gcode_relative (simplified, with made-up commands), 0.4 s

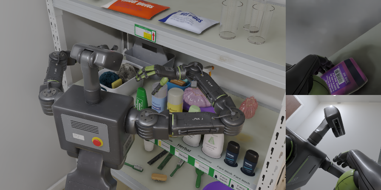R 229 -146 308, -37 67 -64, -32 55 77, 93, tips 15 -7 125, 21 101 126, 4 101 126, -12 100 122, -27 101 104. L 644 297 29, 5 -15 -99, -36 -92 12, 83, tips 14 2 125, 21 -96 125, 4 -96 125, -13 -96 122, -27 -97 106. Base. Camera -838 -528 1065, 76 29 -58, 35 -94 -1

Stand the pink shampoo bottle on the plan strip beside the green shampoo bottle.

T1 G91 G1 X0.0 Y0.0 Z0.0 A0.0 B0.0 C0.0 S92.4
T2 G91 G1 X-0.4 Y0.0 Z-6.1 A-0.2 B-0.1 C-0.2 S83.3
